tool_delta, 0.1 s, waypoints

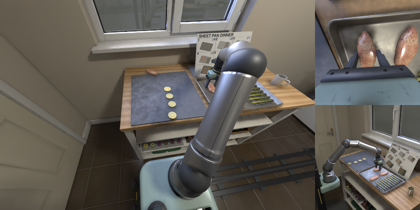R 383 500 586, 0 100 -1, 99 0 15, 54. Base. Head -8 51. Camera 518, 0 77 63, 100 0 0

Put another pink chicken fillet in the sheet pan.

R500500500500500500518 B500500500 E504500
